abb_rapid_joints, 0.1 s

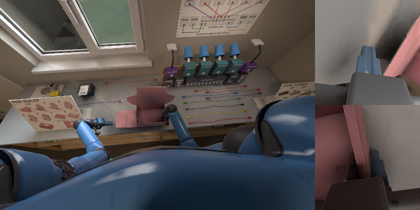R joints -11 -6 97 3 -76 15, 445 -133 31, 24 10 -97, -6 -99 -12, 13. L joints 38 10 71 37 -96 -22, 445 331 34, 20 -61 -76, 22 -73 65, 0. Torso joints 759. Base. Camera 94 -10 887, 48 -8 -88, -16 -99 0
T_ROB_R: MoveAbsJ [-10.9,-6.1,97.0,3.2,-76.1,14.8], vmax, fine, tool0;
T_ROB_R: g_MoveTo 13.2;
T_ROB_L: MoveAbsJ [38.1,10.3,70.5,37.4,-95.8,-22.2], vmax, fine, tool0;
T_ROB_L: g_MoveTo 0.0;
Set_torso [758.8];
Set_base [0.0,0.0,0.0];

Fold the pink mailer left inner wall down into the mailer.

T_ROB_R: MoveAbsJ [-10.7,-5.8,96.5,3.6,-76.3,14.5], vmax, fine, tool0;
T_ROB_R: g_MoveTo 6.6;
T_ROB_L: MoveAbsJ [35.8,10.3,69.4,37.4,-94.1,-21.1], vmax, fine, tool0;
